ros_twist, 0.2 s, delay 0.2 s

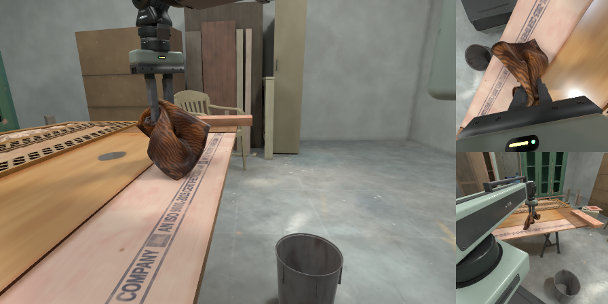R 658 189 808, 1 0 -100, 0 100 0, 24. Camera 98 457 881, 74 -62 -27, -65 -76 -2

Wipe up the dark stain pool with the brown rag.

twist: {linear: {x: 0.167, y: 0.135, z: 0.000}, angular: {x: 0.00, y: 0.00, z: 0.00}}
gripper: {position: 0.016}
